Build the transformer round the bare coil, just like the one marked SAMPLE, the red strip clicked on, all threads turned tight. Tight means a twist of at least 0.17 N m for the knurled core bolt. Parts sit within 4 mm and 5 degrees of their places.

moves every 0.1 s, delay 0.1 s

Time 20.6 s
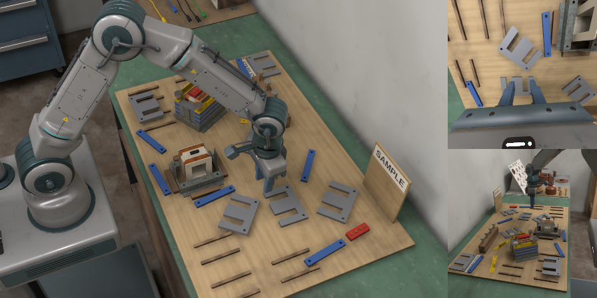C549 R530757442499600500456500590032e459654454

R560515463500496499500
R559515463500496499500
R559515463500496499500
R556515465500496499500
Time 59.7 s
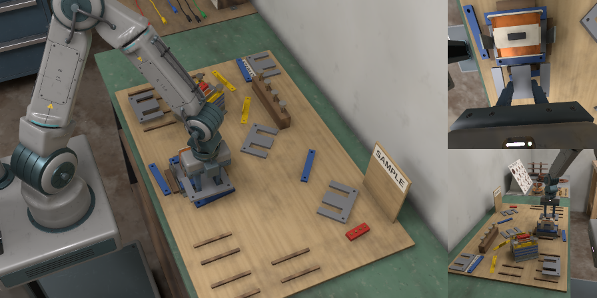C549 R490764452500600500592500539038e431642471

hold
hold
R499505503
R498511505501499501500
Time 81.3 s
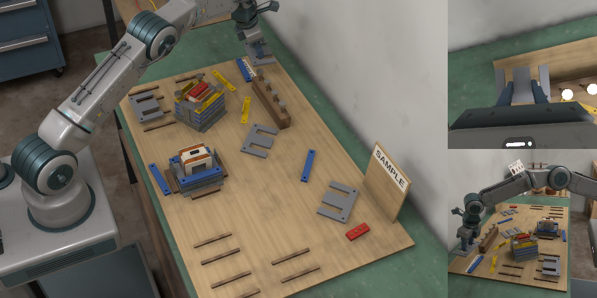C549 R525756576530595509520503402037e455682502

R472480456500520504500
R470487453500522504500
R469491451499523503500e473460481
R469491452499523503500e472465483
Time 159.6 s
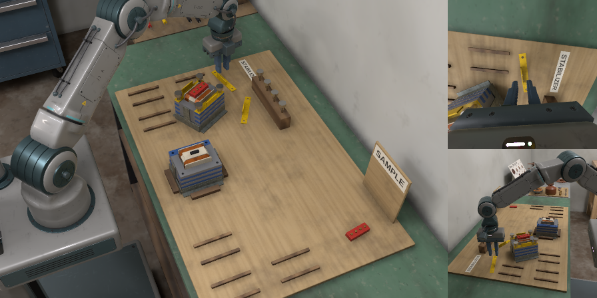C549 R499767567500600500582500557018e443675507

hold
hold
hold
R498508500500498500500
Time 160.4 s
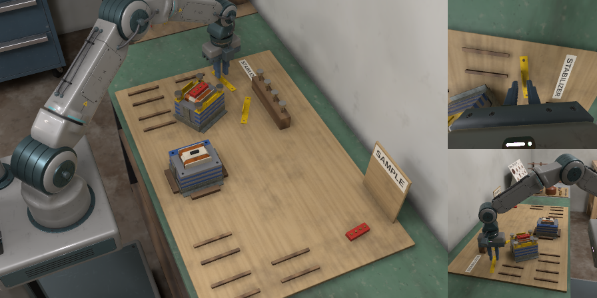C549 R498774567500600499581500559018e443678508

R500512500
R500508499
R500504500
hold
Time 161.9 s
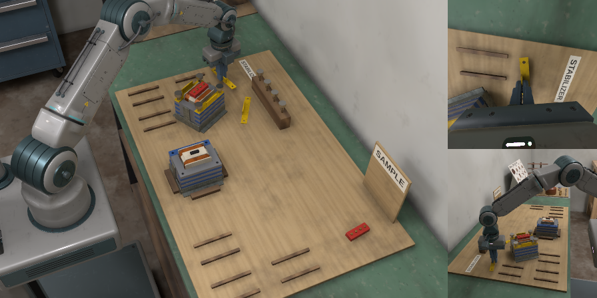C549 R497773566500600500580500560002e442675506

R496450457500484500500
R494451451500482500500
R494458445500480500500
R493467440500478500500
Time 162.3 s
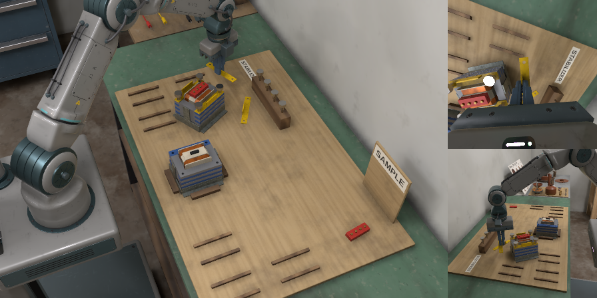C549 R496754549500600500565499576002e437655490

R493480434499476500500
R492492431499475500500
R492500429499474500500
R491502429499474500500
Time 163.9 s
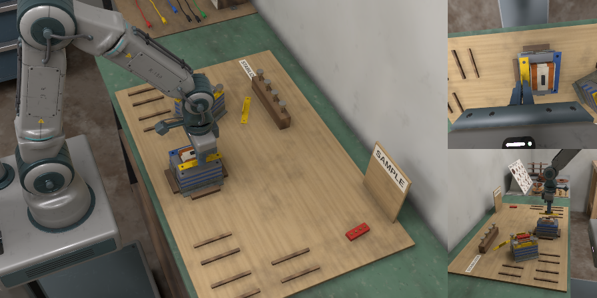C549 R486752461500600500461500592002e423634447

hold
R500504500
R500509500
R499512501
R499512501
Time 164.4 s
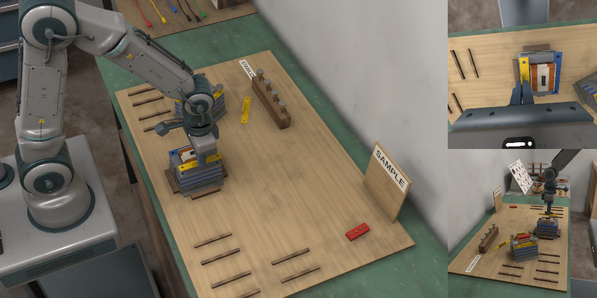C549 R486755461500600500461500592002e425634447

R500511501
R500510501
R500507501
R499505500500500500510
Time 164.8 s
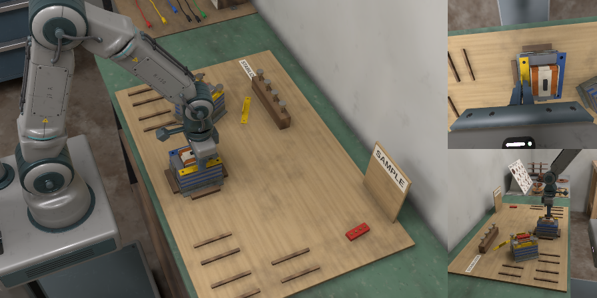C549 R486759462500600500461500592002e428635449

hold
hold
hold
hold
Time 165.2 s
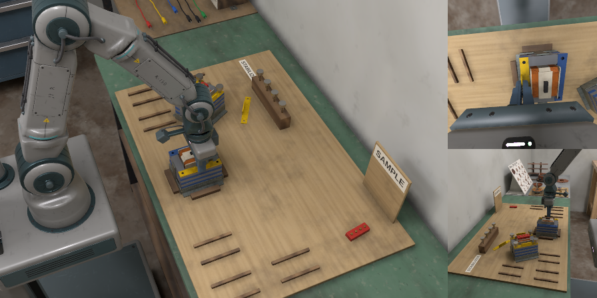C549 R486760462500600500461500592012e428636449

hold
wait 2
R500489501
R501480502500499500500
R503477508500497501500
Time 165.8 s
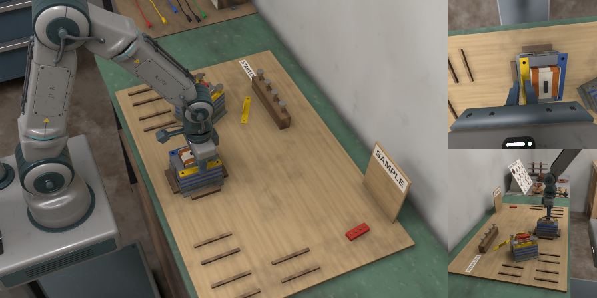C549 R486758462500600500461500592012e425635448

R507483517500493501500
R515493535500486502500
R521502550501479502506
R525509561501475502500
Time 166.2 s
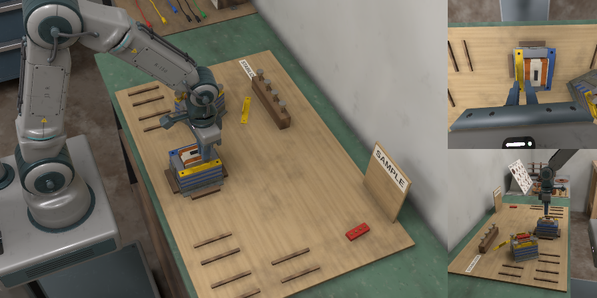C549 R490752472498600500449499586012e429636452

R526510565502473502500
R526510566502473502500
R527511567502473502500
R527512566502473502500e535531533
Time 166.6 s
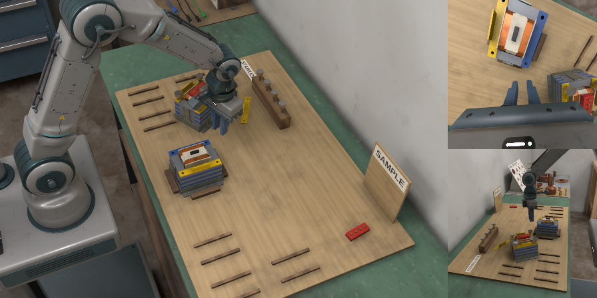C549 R500756498495600500421496561018e444646463

R526513566503473502500
R526517563503474502500
R524519558503476502500
R519517545503482501500
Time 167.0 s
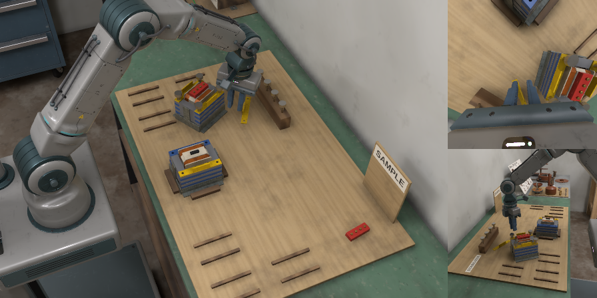C549 R510762524491600500404491528018e458661476

R512512530502488500500
R506505514502494500500
hold
hold
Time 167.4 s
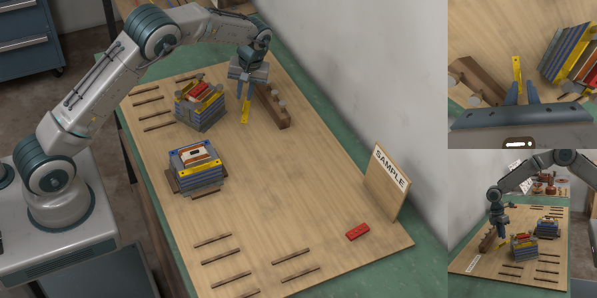C549 R515766535489599501401489513018e463668480

hold
hold
R500509500500501500500
R499517500
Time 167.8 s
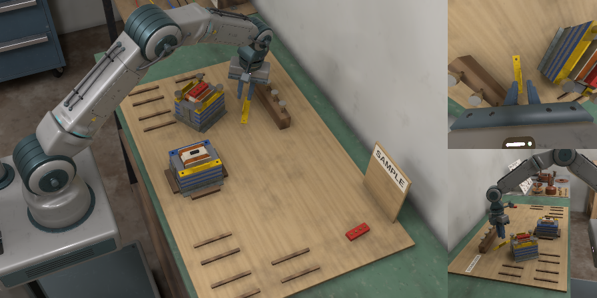C549 R515766535490599502401489513018e463668480

R499522500500501500500
R500521499
R500517499
R500513499
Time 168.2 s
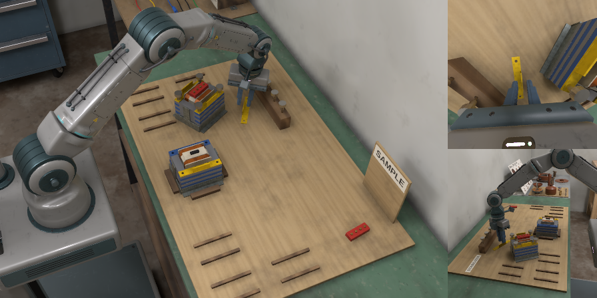C549 R515775534490599502402489514018e465672482

R500508500
R500504500
hold
hold
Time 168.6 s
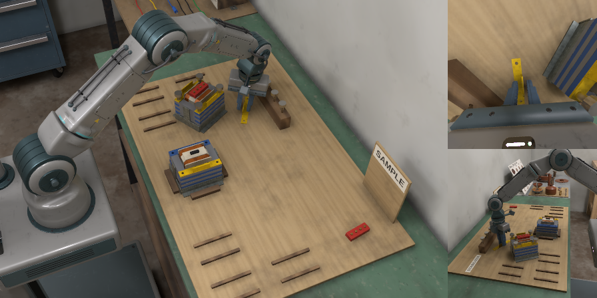C549 R515778534490599502402490514018e465673482

R500500500500500500482
hold
hold
hold
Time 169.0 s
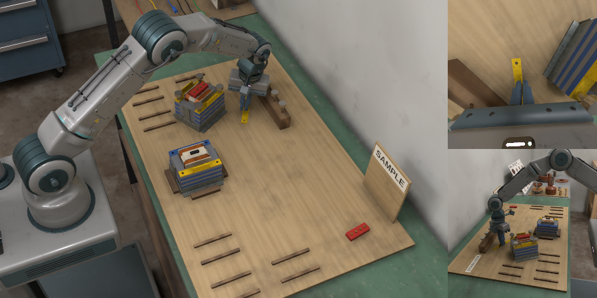C549 R515778534490599502402490514002e465673482

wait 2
R499493499
R497484496499502500500
R489477485499509499500
R479477473498516499500
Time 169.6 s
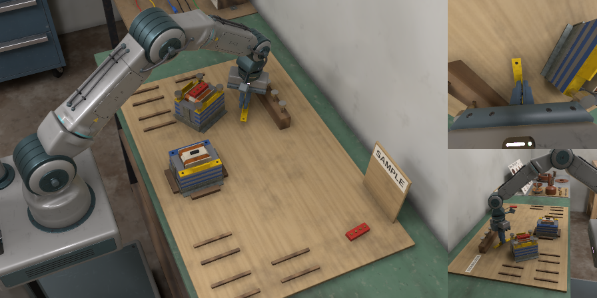C549 R513773532490600502402490519002e462668480

R471476461498522499500
R466474454497526498500
R463474450497528498500
R461474449497529498500
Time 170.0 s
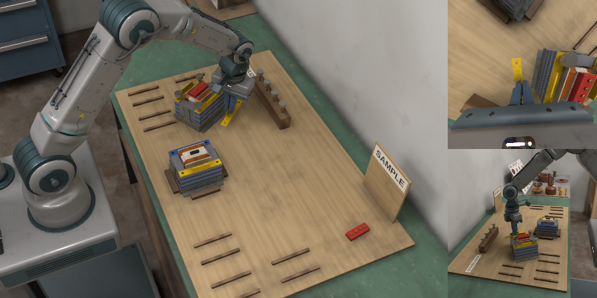C549 R500763515494600502414494551002e448650471

R461477449497530498500
R461479449498530498500
R462482450498529498500
R465485453499527498500
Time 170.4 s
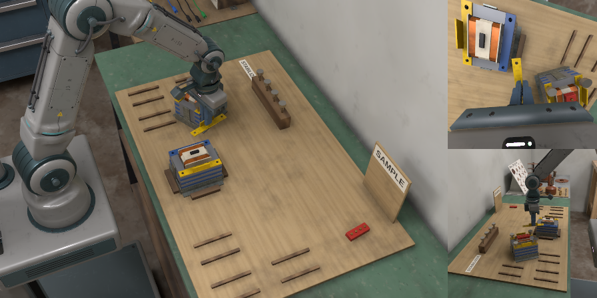C549 R485754494498600501442498581002e429637459

R473491464499520499500
R483497477499513499500
R493500489499507500500
hold
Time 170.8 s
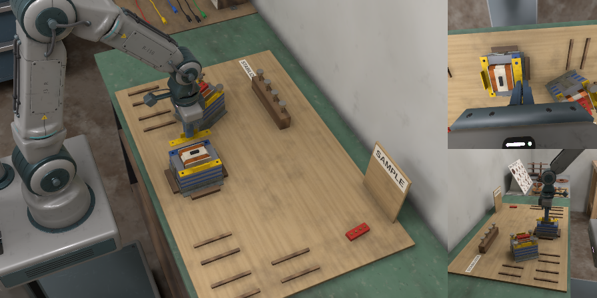C549 R477752484500600500461500592002e419634452

hold
hold
hold
R500504500
R500509500
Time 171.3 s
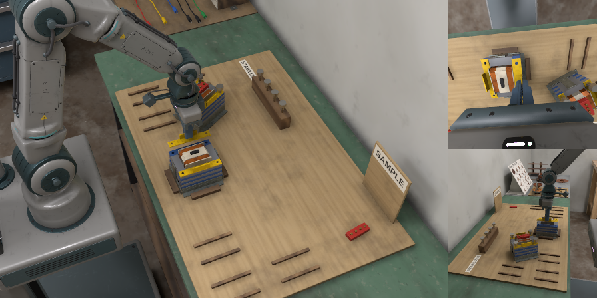C549 R477752484500600500461500592002e420634452

R500512499501500499500
R500512499
R500511499
R500510499
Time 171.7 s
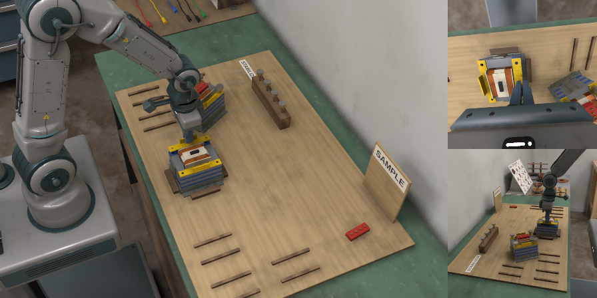C549 R477757483501600501461499592002e422635454

R501507499
R500505499500500500510
hold
hold
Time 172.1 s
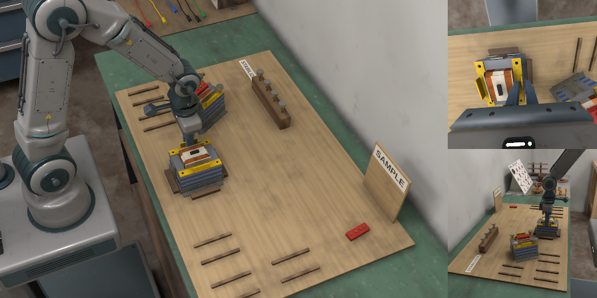C549 R477760483501600501461499592012e424635455

hold
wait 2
R501491500500499500500
R503483502500498500500
R513482507500492500500
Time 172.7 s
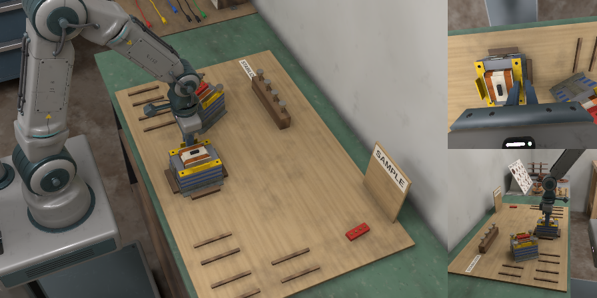C549 R477757483501600501461499592012e422634453

R524486514500485500500
R540490523499476500500
R550491529499470500522
R556492533500466500500
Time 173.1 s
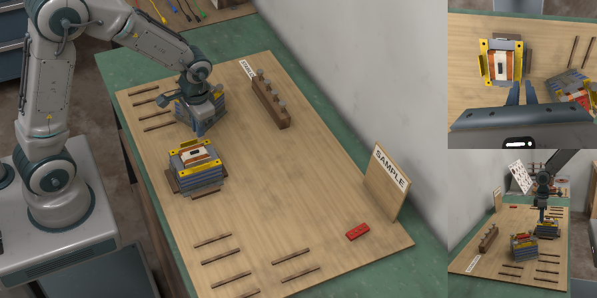C549 R488752490501600501439500579013e430638458

R557492534500465500500
R557491533500465499500
R557493534500465499500
R557499533501465499500
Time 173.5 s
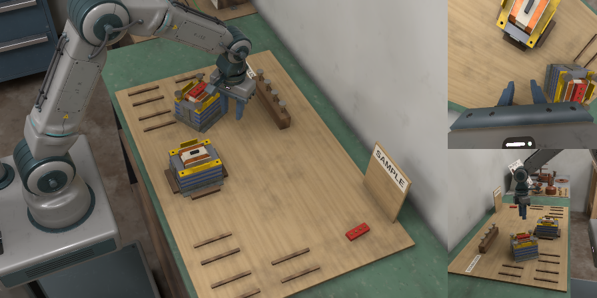C549 R511748503500600500409500541034e447648464

R556505533501465499500
R554510531500467499500
R549513529500470499500
R538512522500478499500
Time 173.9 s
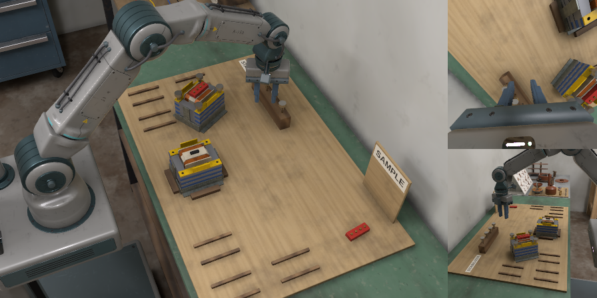C549 R533750516500600500400500495034e466666471

R525508514501485499500
R511502507
hold
R500500500500500500500
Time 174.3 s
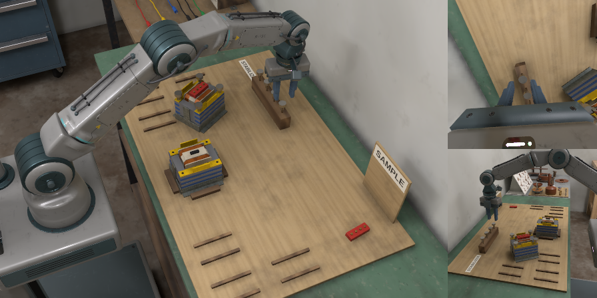C549 R542753521500600501403500477034e471673473

hold
hold
R498508499
R497515499
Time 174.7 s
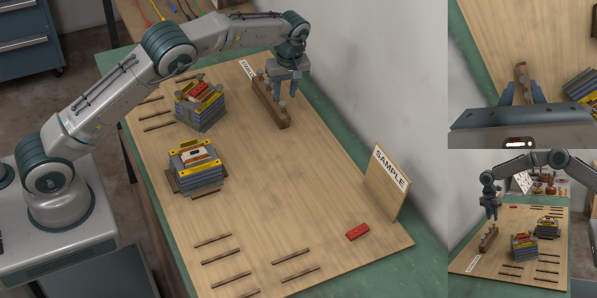C549 R542753521500600500403500477034e471673473

R498518499
R499514500
R500509500
R500505500
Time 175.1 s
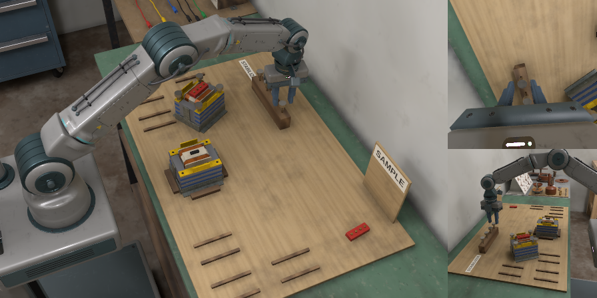C549 R541760521500600500403500477034e472675474

hold
hold
R500500500500500500479
hold
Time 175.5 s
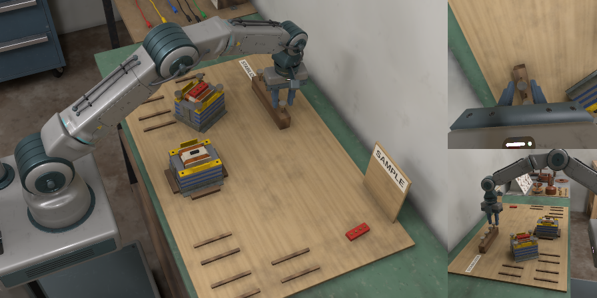C549 R541761521500600500403500477034e472675474

hold
hold
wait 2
R500490500500500500490
R500477500
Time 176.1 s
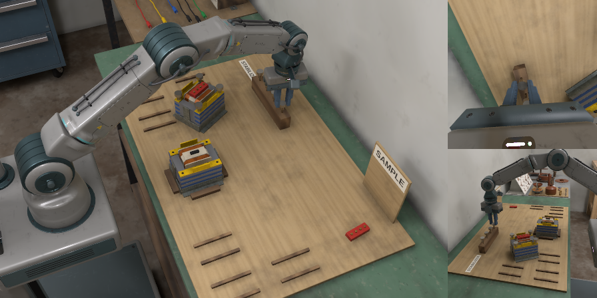C549 R541760521500600500403500477020e472675474

R500460499
R497451498500498500500
R488454492500493500500
R474464484500485500500e475464485
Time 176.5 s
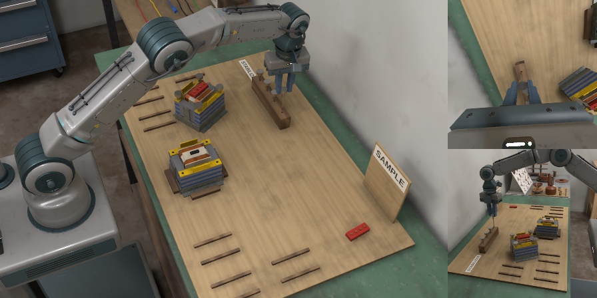C549 R540742520500600500404500473020e467668471

R459477474500476500500
R447484468500470500500
R441489463499467500500
R440490462499465500500
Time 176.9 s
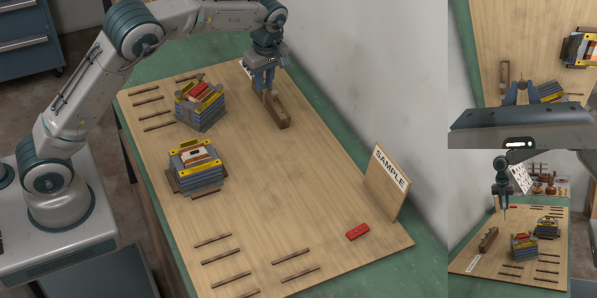C549 R520735508500600500421500439020e451649459

R440493462499465500500
R440496462500465500500
R440500462500465501500
R441503463499465501500
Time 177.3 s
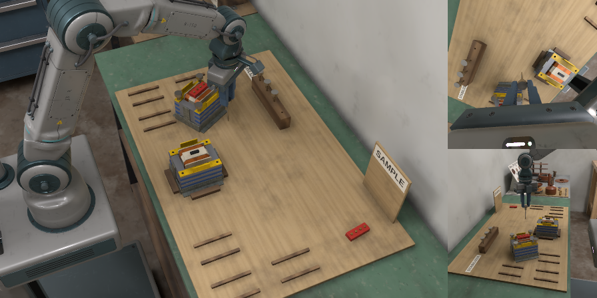C549 R496733493500600501459501409020e430636448

R443504463499466500500
R446504466499469500500
R459506474500476501500
R475507484500485501500
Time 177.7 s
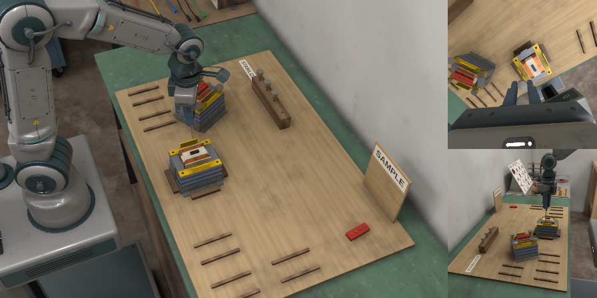C549 R475735480501600500501500400020e409631443

R490506493500493501500
hold
hold
hold
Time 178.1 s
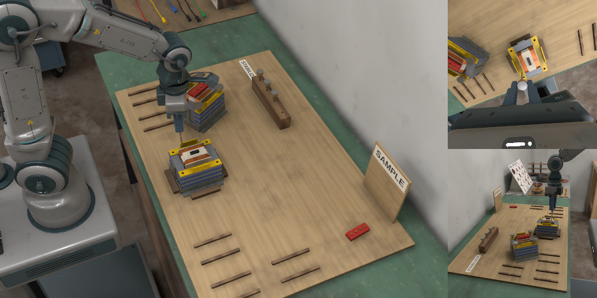C549 R473737478500600500507500400020e406631443

hold
R488504497
R477509495
R479511495
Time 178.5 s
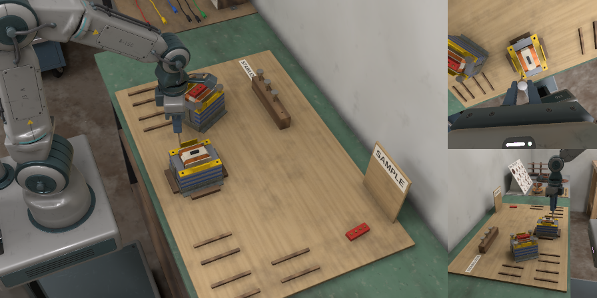C549 R468738477500600500507500400020e403631443

R491510498
R500508500
R500506500
R500505500
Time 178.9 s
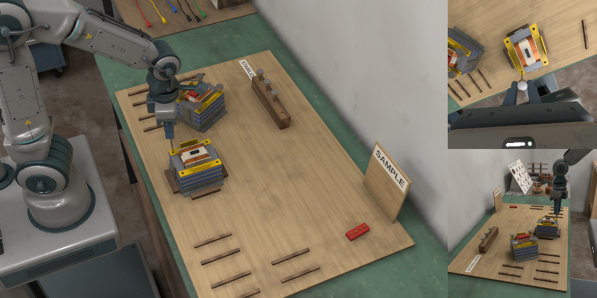C549 R466742476500600500507500400020e403631443

R500504500
hold
hold
hold
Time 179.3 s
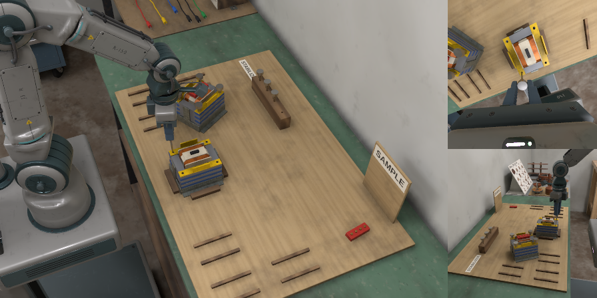C549 R466743476500600500507500400020e404631443

hold
R501505500
R501510501
R501515501
R501517501
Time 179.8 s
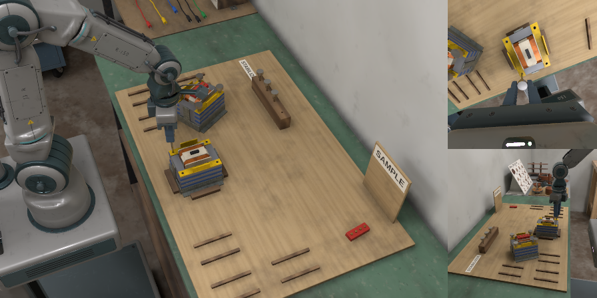C549 R466746477499600500507500400020e408631443

R501518501
R500517500
R500514500
R500512500
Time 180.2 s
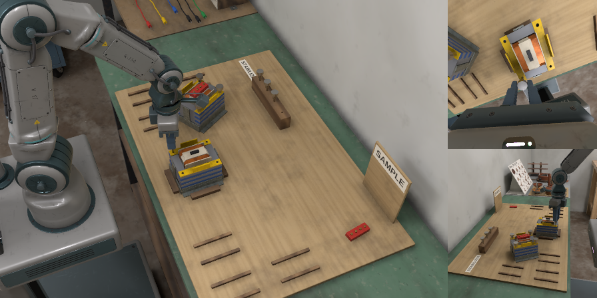C549 R466753477500600500507500400020e414632444

R500508500
R500505500500504500500
R500501500500525500500
R500501500500548500500
